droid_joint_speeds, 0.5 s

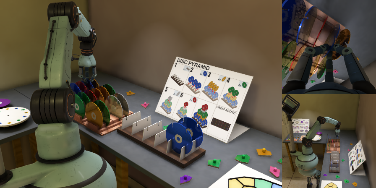R joints 34 34 78 9 59 39, 484 -315 120, 5 2 -100, 23 -97 -1, 0, tips 0 -8 147, 5 5 146, -5 5 146. Torso joints 257. Base. Camera -989 232 687, 79 -47 -38, -51 -86 1

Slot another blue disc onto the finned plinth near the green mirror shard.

[0.04, -0.16, -0.14, -0.02, 0.30, 0.01, 0.83, 0.000, 0.000, 0.000, 0.000, 0.000, 0.000, 0.000, 0.000, 0.000, 0.000, 0.000, 0.000, 0.000]
